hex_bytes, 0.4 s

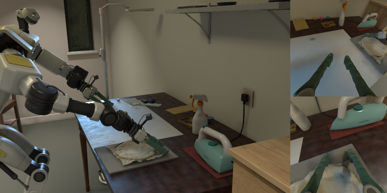R 63 608 1268, 76 63 14, 18 0 -98, 66. L -225 497 1616, 78 60 -17, -21 0 -98, 40. Camera 1379, -1 27 96, 100 3 0

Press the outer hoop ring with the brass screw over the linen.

72E4E670680080080076F800800800800800800ACB
